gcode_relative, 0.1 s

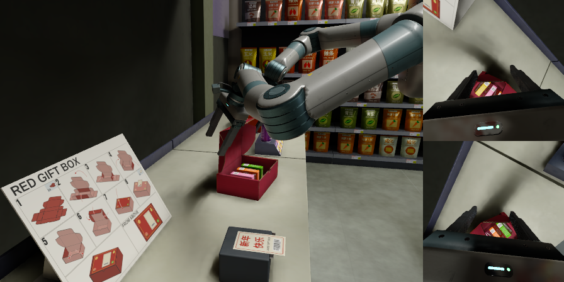R 667 -131 199, 46 4 -89, -73 -55 -41, 97. L 680 150 199, 46 -9 -88, 68 -60 41, 97. Base. Camera 260 1131 499, 39 -88 -27, -91 -40 -1

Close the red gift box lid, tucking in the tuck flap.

T1 G91 G1 X-3.6 Y7.5 Z0.2 A1.5 B0.0 C0.8 S96.1
T2 G91 G1 X-4.3 Y-7.4 Z0.3 A-1.4 B-0.1 C-0.6 S96.1
